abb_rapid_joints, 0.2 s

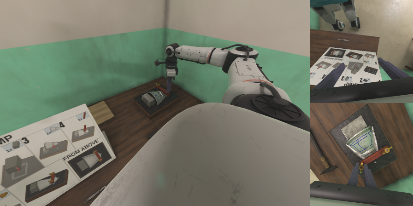R joints 87 82 -92 78 -89 85 -41, 409 -585 119, 0 0 -100, 60 -80 0, 17. L joints 116 40 -97 95 -69 98 -124, 460 190 307, 0 0 -100, 0 100 0, 128. Torso joints 383. Base. Head -52 44. Camera 121 -65 556, 44 -57 -69, -79 -62 0
T_ROB_R: MoveAbsJ [87.2,82.1,-92.3,78.4,-89.2,84.9,-40.7], vmax, fine, tool0;
T_ROB_R: g_MoveTo 17.0;
T_ROB_L: MoveAbsJ [115.9,39.7,-96.5,94.8,-69.3,98.4,-124.4], vmax, fine, tool0;
T_ROB_L: g_MoveTo 128.0;
Set_torso [383.1];
Set_base [0.0,0.0,0.0];
Set_head [-51.9,44.0];

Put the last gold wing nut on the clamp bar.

T_ROB_R: MoveAbsJ [86.6,82.1,-92.6,78.3,-89.2,84.1,-40.7], vmax, fine, tool0;
T_ROB_R: g_MoveTo 0.0;
